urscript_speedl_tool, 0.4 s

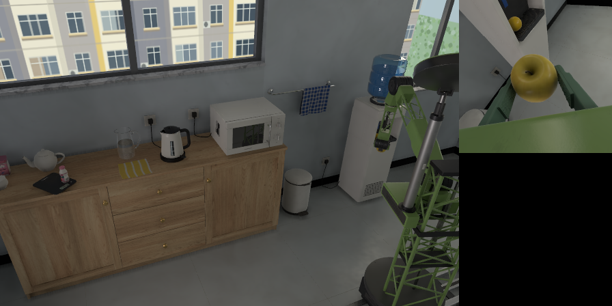R 1229 1425 2529, 38 56 73, 89 0 -46, 71. Base. Camera 1568, 1 51 86, 100 -1 0

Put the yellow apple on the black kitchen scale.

speedl(in_tool([0.000, 0.000, 0.000, 0.00, 0.00, 0.00]), a=5)
rq_move(96)
set_base([-0.083, 0.245, 0.170])
